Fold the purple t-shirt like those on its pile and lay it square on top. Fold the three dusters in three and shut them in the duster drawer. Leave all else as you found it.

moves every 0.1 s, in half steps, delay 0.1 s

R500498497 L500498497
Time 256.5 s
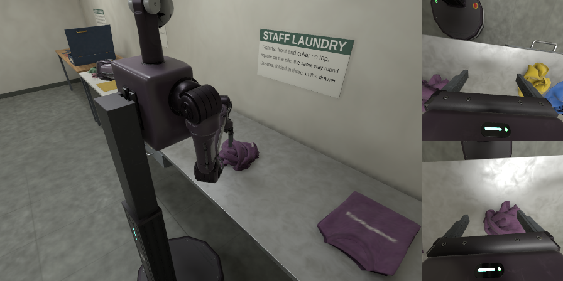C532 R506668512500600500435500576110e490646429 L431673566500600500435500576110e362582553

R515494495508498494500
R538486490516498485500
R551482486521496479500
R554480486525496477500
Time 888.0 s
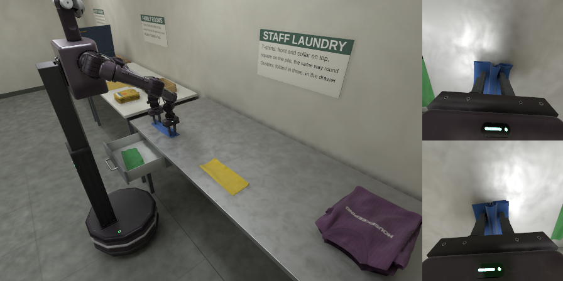C532 R419722624500600499423499437031e416611563 L383722669500600500578501563031e324609682

R498506499
R498506499501500498496 L497502500500500500496
L497504500
R498504496500500500496 L499504502500500500497
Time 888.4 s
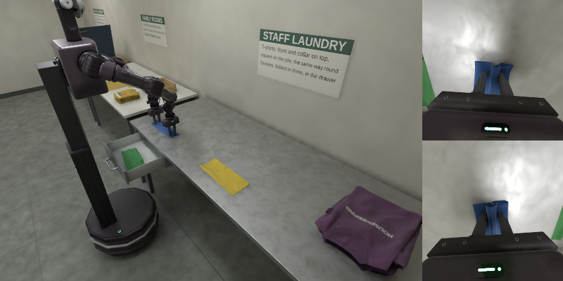C532 R419722624500600499423500437027e416611563 L383722669499600500578501563027e324609682

hold
L499504502501500498497
hold
R500504497500500500496 L497504500500500500496
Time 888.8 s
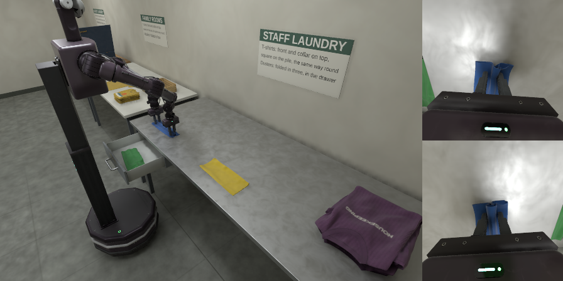C532 R419722624500600499423499437023e416611563 L383722669500600500578501563021e324609682

hold
R498504496500500500496 L497502500501500498497
hold
L497504500
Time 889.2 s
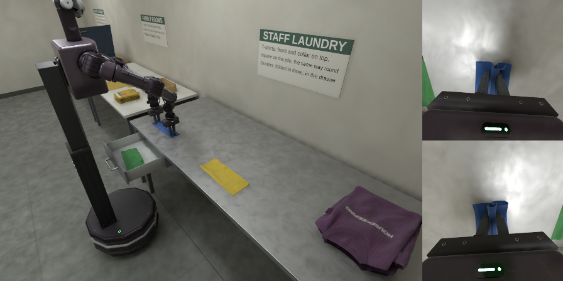C532 R419722624500600499423499437017e416611563 L383722669500600500578500563016e324609682

hold
R498504496500500500496 L498504499500500500496
L497502500
R500506497500500500496 L497502500500500500497
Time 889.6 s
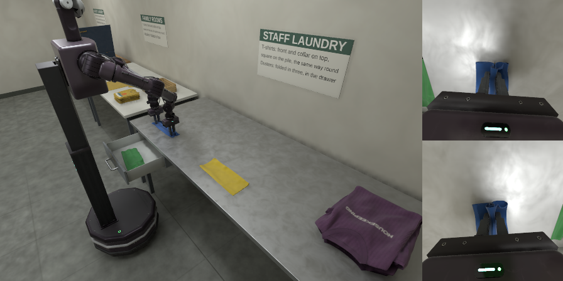C532 R419722624500600499423499437014e416611563 L383722669500600500578500563013e324609682

hold
L498504499500500500497
R498504496
R498504496500500500497 L497502500502498501497
R500504497500500500497
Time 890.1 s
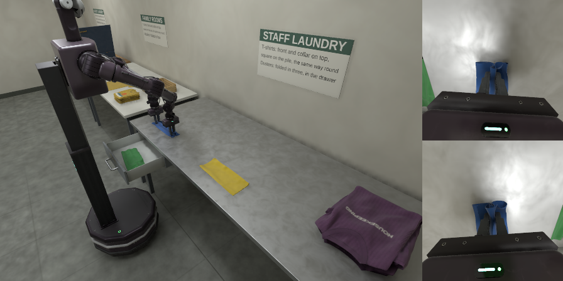C532 R419722624500600499423499437013e416611563 L383722669500600499578500563011e324609682

R498504496500500500506 L497504500500500500500
L497504500500500500497
L497502500500500500506
L497504500500500500506
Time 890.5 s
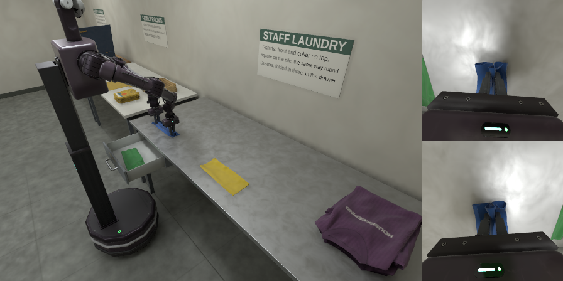C532 R419722624500600499423500437013e416611563 L383721669500600499578501563009e324609682

R498506496
hold
R498504496
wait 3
R498498496 L496496499
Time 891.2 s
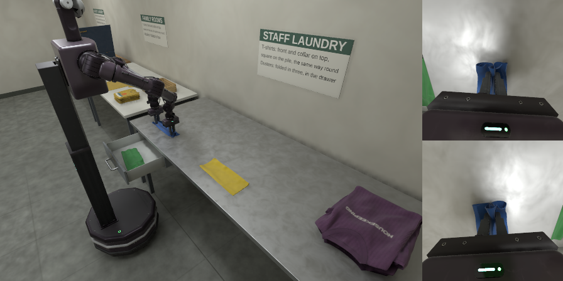C532 R419722624500600499423499437013e416611563 L383721669500600499578501563009e324609682

R498490496 L496488499
R500484497500500500506 L497484500501500498506
R500480497 L498482499
R497480497 L498482499
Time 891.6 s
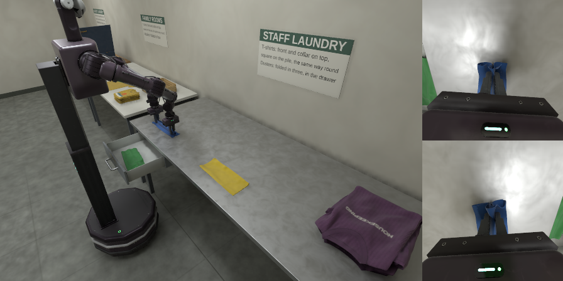C532 R419720624500600499423499437012e417610562 L383719669500600500578500563007e323608683

R497478497 L497478497500500500506
R494466492 L492466493
R488452487501502498506 L488452490502500501500
R486444483 L485444484
